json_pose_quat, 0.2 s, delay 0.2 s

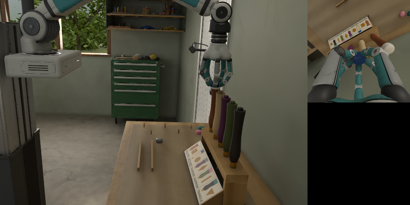R 742 -99 1222, 2 4 -100, 99 14 2, 28, tips 0 -21 146, 21 -6 145, 13 18 145, -13 18 146, -21 -7 146. Base. Camera 492 -1089 1418, 2 96 -27, 100 -1 3
{"arm": {"position": [0.742, -0.099, 1.222], "rotation": [0.006, -0.654, -0.756, -0.019], "gripper": 0.028, "thumb": [0.000, -0.021, 0.146], "index": [0.021, -0.006, 0.145], "middle": [0.013, 0.018, 0.145], "ring": [-0.013, 0.018, 0.146], "little": [-0.021, -0.007, 0.146]}, "base": [0.000, 0.000, 0.000]}

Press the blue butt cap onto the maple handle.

{"arm": {"position": [0.771, -0.085, 1.221], "rotation": [-0.002, -0.654, -0.757, -0.023], "gripper": 0.013, "thumb": [0.000, -0.001, 0.133], "index": [-0.007, 0.003, 0.126], "middle": [-0.005, -0.006, 0.126], "ring": [0.005, -0.009, 0.125], "little": [0.008, 0.002, 0.126]}}
